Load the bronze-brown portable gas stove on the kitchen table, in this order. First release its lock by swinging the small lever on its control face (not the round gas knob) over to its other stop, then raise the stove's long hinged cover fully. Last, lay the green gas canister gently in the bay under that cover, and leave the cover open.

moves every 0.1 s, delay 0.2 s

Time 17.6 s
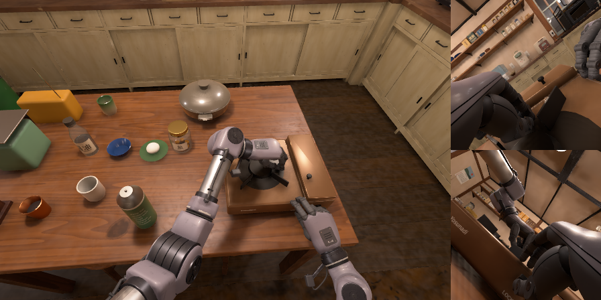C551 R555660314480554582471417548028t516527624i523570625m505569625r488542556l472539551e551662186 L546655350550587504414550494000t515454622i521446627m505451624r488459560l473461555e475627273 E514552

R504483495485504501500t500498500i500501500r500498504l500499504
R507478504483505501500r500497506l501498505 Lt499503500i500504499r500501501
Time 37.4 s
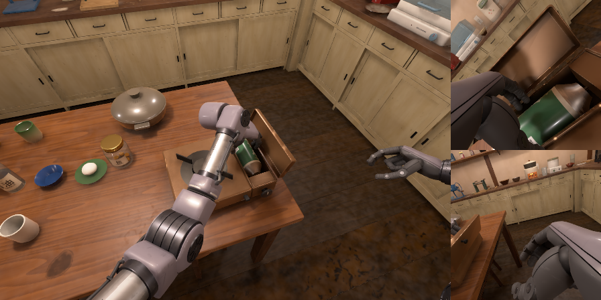C551 R612637337425566500501501600035t515522624i523572625m505572625r489540566l473538559e599607249 L517652369496599513407501464063t515492625i524413626m505415625r489460564l473463558e477616280 E514552

L486467490t500511500i501493500m500492501r500501503
L481463485t500511500r500500502
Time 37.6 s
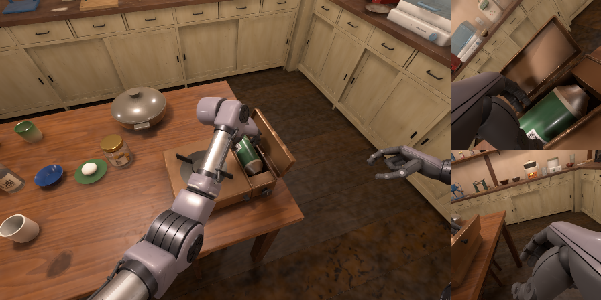C551 R612637337425566501501501600035t515522624i523572625m505572625r489540566l473538559e599607249 L516646369496599513407501464052t515485625i524417626m505418625r489460564l473462558e476616280 E514552

L476462480m500496500
L475464476
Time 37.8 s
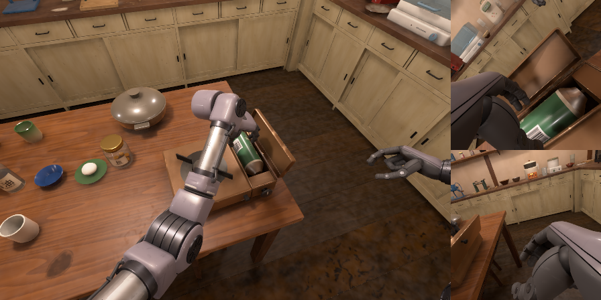C551 R612637337425566500501501600035t515522624i523572625m505572625r489540566l473538559e599607249 L512639366496599513407501464065t515492625i524412626m505412625r489460566l473463559e476618280 E514552

L478471477
L482478482
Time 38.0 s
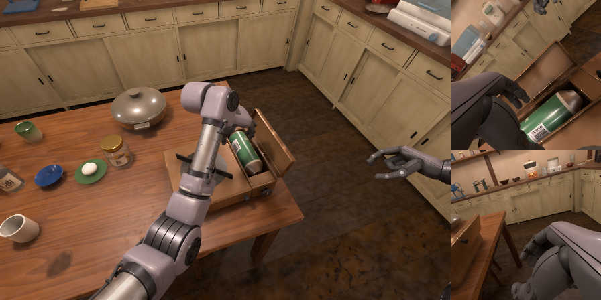C551 R612637337425566500501501600035t515522624i523572625m505572625r489540566l473538559e599607249 L507630361496599513407501464071t515496625i524410626m505410625r489460566l473463559e474620279 E514552

L489489490
hold
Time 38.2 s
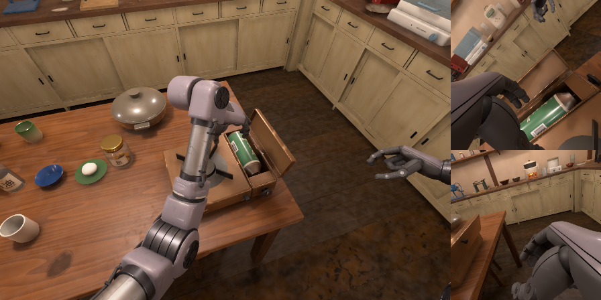C551 R612637337425566500501501600035t515522624i523572625m505572625r489540566l473538559e599607249 L503624356496599513407501464071t515496625i524410626m505410625r489460566l473463559e473621279 E514552

hold
hold
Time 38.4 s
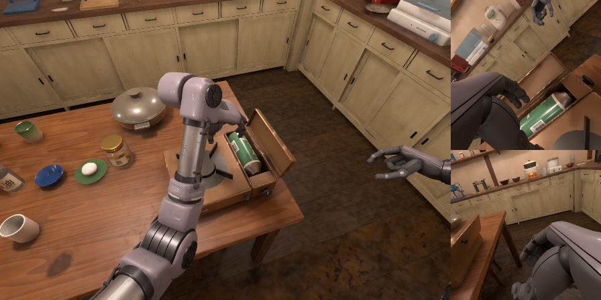C551 R612637337425566500501501600035t515522624i523572625m505572625r489540566l473538559e599607249 L501623355496599513407501464072t515497625i524410626m505410625r489460566l473463559e473621279 E514552

hold
hold
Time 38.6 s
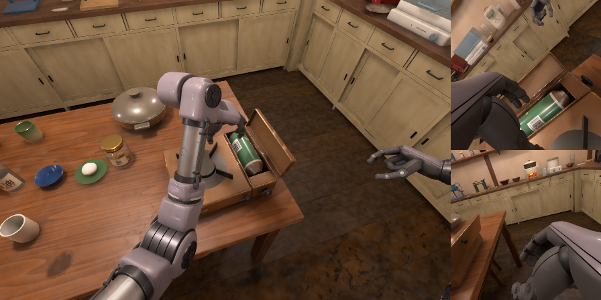C551 R612637337425566501501501600035t515522624i523572625m505572625r489540566l473538559e599607249 L501623355495599513407500464072t515497625i524410626m505410625r489460566l473463559e473621279 E514552

hold
hold
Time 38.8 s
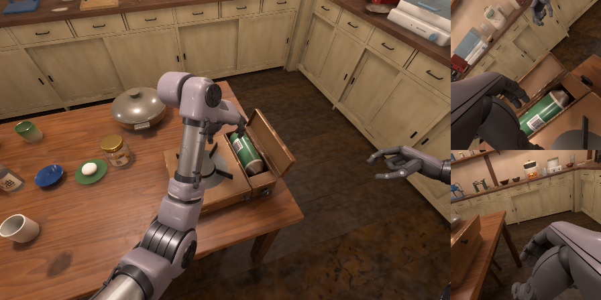C551 R612637337425566501501501600035t515522624i523572625m505572625r489540566l473538559e599607248 L501623355495599513407500464072t515497625i524410626m505410625r489460566l473463559e473621279 E514552

hold
hold
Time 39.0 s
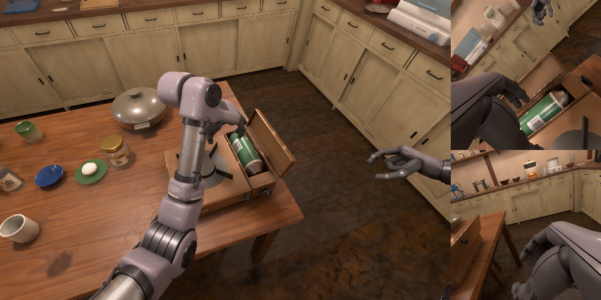C551 R612637337425566501501501600035t515522624i523572625m505572625r489540566l473538559e599607249 L501623355495599513407500464072t515497625i524410626m505410625r489460566l473463559e473621279 E514552

hold
hold
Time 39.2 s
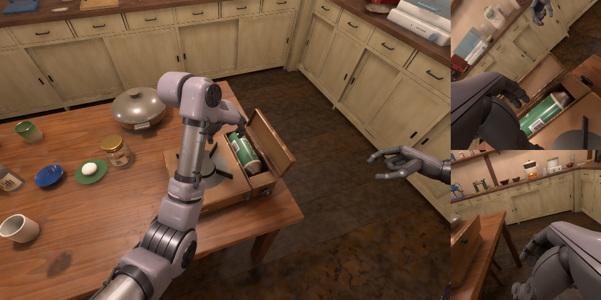C551 R612637337425566500501501600035t515522624i523572625m505572625r489540566l473538559e599607249 L501623355495599513407500464072t515497625i524410626m505410625r489460566l473463559e473621279 E514552

hold
hold
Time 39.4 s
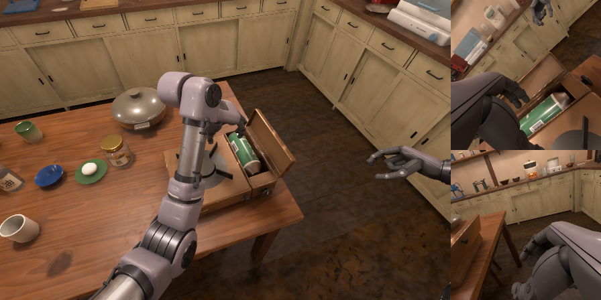C551 R612637337425566500501501600035t515522624i523572625m505572625r489540566l473538559e599607249 L501623355495599513407500464072t515497625i524410626m505410625r489460566l473463559e473621279 E514552

hold
hold
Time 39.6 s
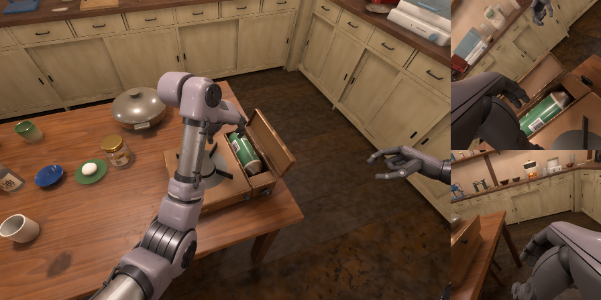C551 R612637337425566501501501600035t515522624i523572625m505572625r489540566l473538559e599607249 L501623355495599513407500464072t515497625i524410626m505410625r489460566l473463559e473621279 E514552

hold
hold
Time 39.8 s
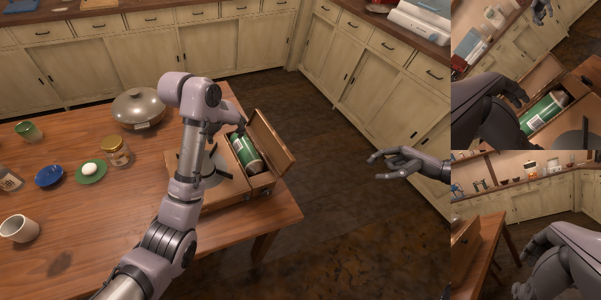C551 R612637337425566501501501600035t515522624i523572625m505572625r489540566l473538559e599607249 L501623355495599513407500464072t515497625i524410626m505410625r489460566l473463559e473621279 E514552

hold
hold
